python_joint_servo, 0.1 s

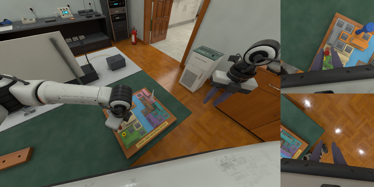R joints 111 87 -111 119 -89 89 -116, 349 -410 948, 0 0 -100, -54 -84 0, 34. L joints 82 16 -98 115 -106 97 -20, 348 68 873, 12 21 -97, 86 -50 0, 26. Torso joints 381. Base. Camera 145 -13 1344, 62 -11 -77, -17 -99 0
right.servo_j([1.937, 1.524, -1.943, 2.080, -1.562, 1.558, -2.022])
right.gripper.move(0.034)
left.servo_j([1.432, 0.287, -1.715, 2.011, -1.853, 1.697, -0.354])
left.gripper.move(0.026)
torso.move(0.381)
base.move(0.000, 0.000, 0.000)

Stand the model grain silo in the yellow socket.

right.servo_j([1.942, 1.524, -1.939, 2.080, -1.557, 1.566, -2.022])
left.servo_j([1.519, 0.292, -1.670, 2.038, -1.747, 1.727, -0.348])
torso.move(0.378)
base.move(0.000, 0.000, 0.001)
